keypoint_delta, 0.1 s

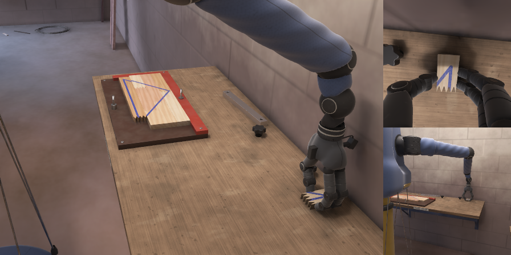R 335 634 813, 0 100 -1, 32 -1 -95, 39, tips 0 -31 175, 15 30 177, -15 30 177. Base. Camera 1475, 1 48 88, 100 -2 0

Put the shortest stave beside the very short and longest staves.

R500492499504501486495501514t500529490i500477493m500477493 B500500500
